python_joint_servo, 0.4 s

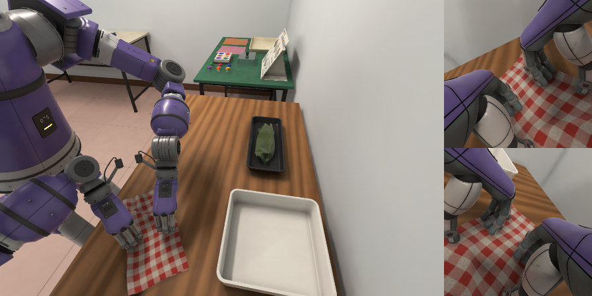R joints 26 37 -68 129 -16 -106 107, 284 -127 824, 7 6 -100, 77 -63 2, 45, tips 15 16 124, 21 76 125, 4 76 125, -12 77 121. L joints 74 25 -97 98 57 -36 7, 359 -78 823, -8 -4 -100, -28 96 -2, 45, tips 15 -16 125, 21 -77 125, 4 -76 125, -12 -77 121. Torso joints 497. Base. Camera 590 -372 1395, -13 74 -66, 99 17 0
right.servo_j([0.448, 0.644, -1.185, 2.254, -0.286, -1.843, 1.871])
right.gripper.move(0.045)
right.move_thumb(0.015, 0.016, 0.124)
right.move_index(0.021, 0.076, 0.125)
right.move_middle(0.004, 0.076, 0.125)
right.move_ring(-0.012, 0.077, 0.121)
left.servo_j([1.291, 0.437, -1.698, 1.704, 0.997, -0.635, 0.121])
left.gripper.move(0.045)
left.move_thumb(0.015, -0.016, 0.125)
left.move_index(0.021, -0.077, 0.125)
left.move_middle(0.004, -0.076, 0.125)
left.move_ring(-0.012, -0.077, 0.121)
torso.move(0.497)
base.move(0.000, 0.000, 0.000)

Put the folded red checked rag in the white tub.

right.servo_j([0.440, 0.643, -1.185, 2.221, -0.291, -1.809, 1.881])
right.gripper.move(0.031)
right.move_thumb(0.015, 0.023, 0.124)
right.move_index(0.021, 0.068, 0.125)
right.move_middle(0.004, 0.068, 0.125)
right.move_ring(-0.012, 0.070, 0.121)
left.servo_j([1.278, 0.427, -1.704, 1.671, 1.001, -0.614, 0.100])
left.gripper.move(0.022)
left.move_thumb(0.015, -0.022, 0.125)
left.move_index(0.021, -0.069, 0.125)
left.move_middle(0.004, -0.068, 0.125)
left.move_ring(-0.012, -0.068, 0.121)
